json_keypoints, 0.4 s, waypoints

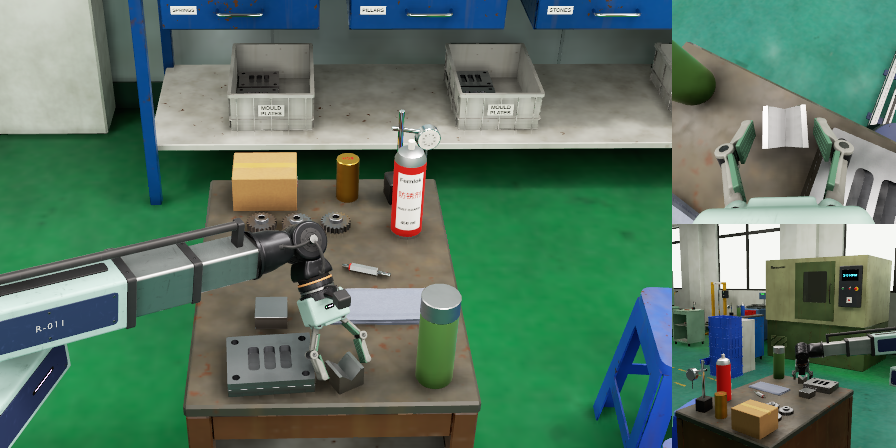R 576 392 30, 47 -42 -78, -67 -74 0, 74. Base. Camera 912 -866 1263, -22 78 -58, 96 28 1
{"arm": {"points": [519.6, 442.6, 123.5, 607.4, 426.9, 30.5, 544.6, 357.1, 30.4]}, "base": [0.0, 0.0, 0.000]}

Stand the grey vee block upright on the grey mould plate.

{"arm": {"points": [520.0, 438.7, 119.9, 607.5, 424.6, 26.3, 545.5, 353.8, 26.4]}, "base": [0.2, -0.6, 0.000]}
